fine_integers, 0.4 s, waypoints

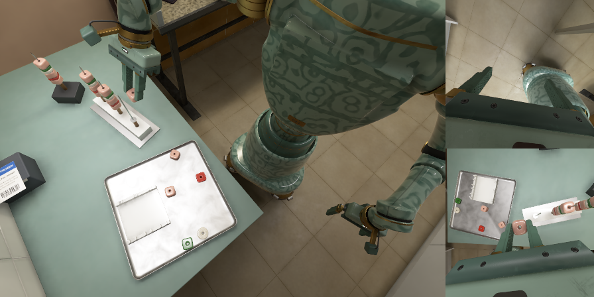R 429 -384 986, 43 -4 -90, -9 -100 0, 28. L 305 323 674, 0 0 -100, 0 -100 0, 110. Base. Camera 606 -28 1413, -37 -19 -91, -54 84 5
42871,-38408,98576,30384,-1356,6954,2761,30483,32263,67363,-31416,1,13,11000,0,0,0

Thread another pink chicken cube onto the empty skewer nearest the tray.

44359,-43113,98129,30387,-1371,6951,1962,30492,32266,67359,-31418,1,9,11000,3,0,1
